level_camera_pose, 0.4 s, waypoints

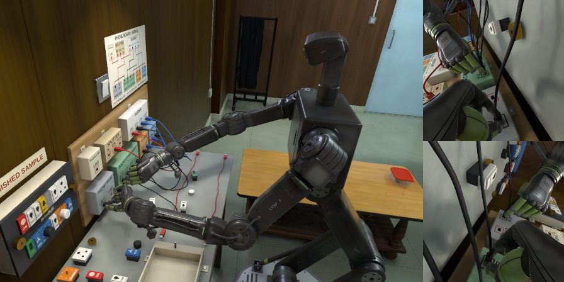R -304 713 1004, -92 37 8, -8 1 -100, 0, tips 16 36 123, 16 59 125, 7 45 62, -10 43 56, -22 42 51. L -327 710 848, -90 38 19, -20 2 -98, 0, tips 16 -36 123, 16 -59 125, 6 -45 63, -11 -43 56, -22 -42 51. Base. Camera 794, 2 46 89, 100 -5 0
R424678501408537508492501400000t500500500i500500500m500500500r500500500l500500500 L418678462410538519480502402000t500500500i500500500m500500500r500500500l500500500 B500500500

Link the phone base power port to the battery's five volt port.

R422678503407537508492502400000t503529486i505471484m500500501r500499500l500499500 L416677462410538520479502402000t503471486i506531484l501500500
